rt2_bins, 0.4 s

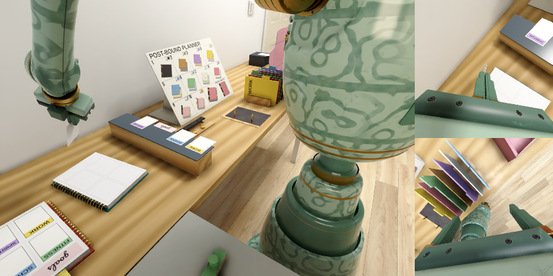R 465 -232 998, 0 0 -100, 0 -100 0, 110. L 325 677 943, 60 7 -80, -43 -81 -40, 0. Base. Camera -336 580 1232, 77 -35 -53, -42 -91 -1

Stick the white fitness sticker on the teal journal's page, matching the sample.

0 128 128 128 128 128 128 0 93 147 109 110 165 66 254 128 128 128
